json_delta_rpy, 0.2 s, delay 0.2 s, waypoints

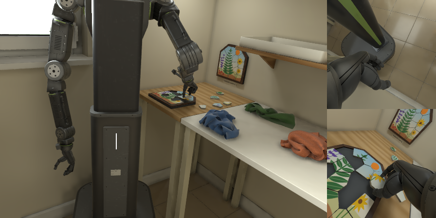R 178 -407 854, 17 12 -98, 57 -82 1, 22, tips 12 15 105, 12 63 105, 6 37 53, -9 36 47, -19 35 43. L -64 266 530, -8 60 -80, 6 80 60, 40, tips 13 -13 104, 18 -66 105, 3 -66 106, -10 -66 102, -23 -68 92. Base. Camera -1234 24 1335, 91 -19 -37, -18 -98 8

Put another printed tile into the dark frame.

{"right": {"position": {"x": -2.2, "y": 10.6, "z": -8.0}, "rotation": {"roll": 0.4, "pitch": -0.1, "yaw": 1.4}, "grip": 0.10, "thumb": {"thumb_x": 1.2, "thumb_y": 10.1, "thumb_z": -1.8}, "index": {"index_x": 0.9, "index_y": -8.3, "index_z": -1.4}, "middle": {"middle_x": 0.0, "middle_y": -0.5, "middle_z": 0.3}, "ring": {"ring_x": -0.3, "ring_y": -0.6, "ring_z": -0.2}, "little": {"little_x": 0.6, "little_y": -0.9, "little_z": -0.1}}, "left": {"position": {"x": 0.2, "y": -0.3, "z": 0.2}, "rotation": {"roll": -0.1, "pitch": 0.0, "yaw": 0.2}, "thumb": {"thumb_x": 0.2, "thumb_y": -0.3, "thumb_z": -0.4}, "middle": {"middle_x": 0.0, "middle_y": 0.6, "middle_z": -0.5}, "ring": {"ring_x": -0.1, "ring_y": -0.4, "ring_z": 0.0}, "little": {"little_x": -0.1, "little_y": -0.1, "little_z": -0.3}}, "base": {"forward": 0.4, "left": -0.3, "turn_left": 0.0}}
